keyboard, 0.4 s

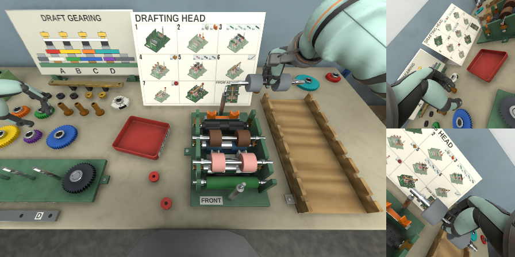R 200 274 339, 0 100 1, 1 -1 100, 7, tips 13 29 104, 18 48 105, 4 49 105. L -345 268 215, 0 100 0, -43 0 -90, 27, tips 13 -20 104, 18 -59 105, 3 -59 106. Base. Head 0 42. Camera 459, 0 83 56, 100 0 0

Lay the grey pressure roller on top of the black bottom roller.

R> a78 f31 s38 x7
